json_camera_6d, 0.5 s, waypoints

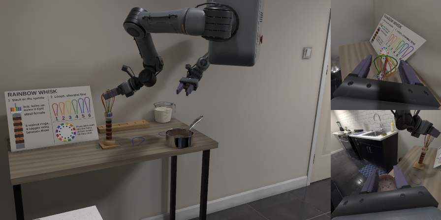R 92 -95 1728, -38 50 -77, -92 -18 34, 43. L -271 -75 1587, -90 36 24, 15 -26 95, 75. Base. Camera 617, 2 -96 -26
{"right": {"position": [0.092, -0.095, 1.728], "rotation": [-0.033, -0.846, -0.532, -0.923, -0.179, 0.342], "gripper": 0.043}, "left": {"position": [-0.271, -0.075, 1.587], "rotation": [-0.401, -0.898, -0.180, 0.153, -0.259, 0.954], "gripper": 0.075}, "base": [0.000, 0.000, 0.000]}

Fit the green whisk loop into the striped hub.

{"right": {"position": [0.092, -0.095, 1.728], "rotation": [-0.042, -0.838, -0.543, -0.921, -0.178, 0.345], "gripper": 0.043}, "left": {"position": [-0.278, -0.089, 1.585], "rotation": [-0.401, -0.899, -0.176, 0.161, -0.259, 0.952], "gripper": 0.053}, "base": [0.000, 0.000, 0.000]}
